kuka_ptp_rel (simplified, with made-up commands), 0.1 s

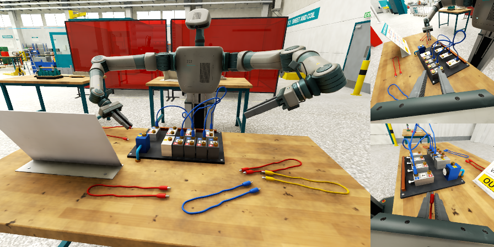R joints 84 87 -112 111 -35 39 -82, 479 -355 930, 26 78 -56, 92 -38 -10, 13. L joints 98 33 -114 43 -16 97 76, 703 234 1102, -31 -78 -55, -93 36 2, 34. Torso joints 730. Base. Camera 1429 88 1327, -93 -12 -36, -13 99 0

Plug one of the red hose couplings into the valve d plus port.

R: PTP_REL {A1 2.50, A2 0.21, A3 2.41, A4 0.49, A5 -2.65, A6 3.51, A7 10.36}
R: GRIP(0.3)
